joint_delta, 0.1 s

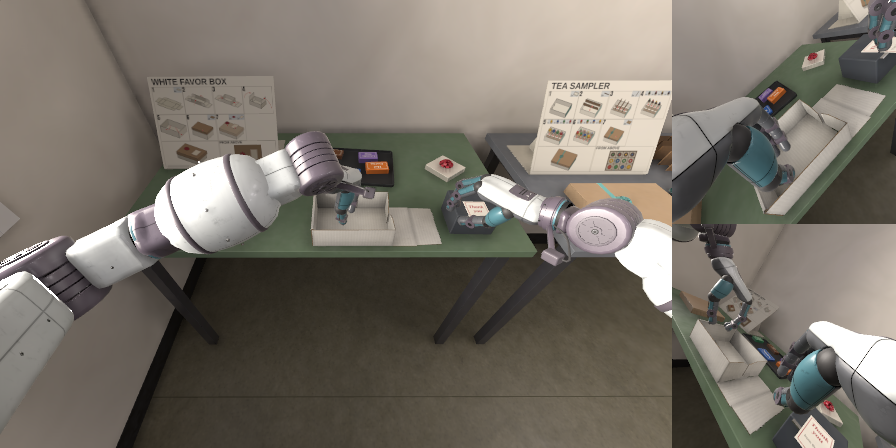R joints 42 72 -28 116 82 -18 -13, 689 -295 921, 42 34 -84, 67 51 54, 20, tips 21 38 153, 30 78 154, 6 79 154. L joints 85 32 -66 112 36 -80 51, 716 -25 894, 3 -2 -100, -94 33 -3, 24, tips 21 -36 153, 30 -80 154, 6 -81 155. Torso joints 430. Base. Head 0 47. Camera 218 0 1383, 68 0 -73, 0 -100 0

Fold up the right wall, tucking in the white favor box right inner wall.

R414506576488722513260499t500500500i500500500 L491467490511434420600501t500500500i500500500m500500500 B500500500
